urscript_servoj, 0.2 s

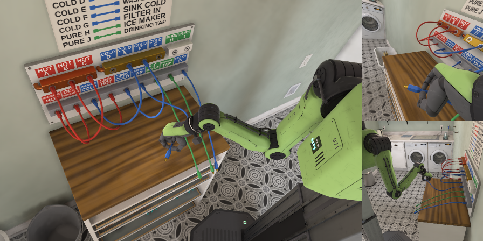R joints -1 3 120 -85 25, 456 -162 1034, -2 21 -98, 93 -35 -9, 0, tips 17 37 106, 19 53 108, 6 45 63, -10 43 56. Torso joints 920. Base. Camera 492 350 1904, -6 -60 -80, -99 -8 13
servoj([-0.0216, 0.0494, 2.0883, -1.4844, 0.4434])
rq_move(255)
set_thumb([0.017, 0.037, 0.106])
set_index([0.019, 0.053, 0.108])
set_middle([0.006, 0.045, 0.063])
set_ring([-0.010, 0.043, 0.056])
set_torso([0.920])
set_base([0.000, 0.000, 0.0000])

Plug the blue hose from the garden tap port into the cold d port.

servoj([0.0647, 0.0747, 2.1098, -1.5801, 0.7207])
set_thumb([0.022, 0.061, 0.088])
set_index([0.025, 0.030, 0.089])
set_middle([0.006, 0.044, 0.063])
set_base([0.000, 0.000, 0.0002])
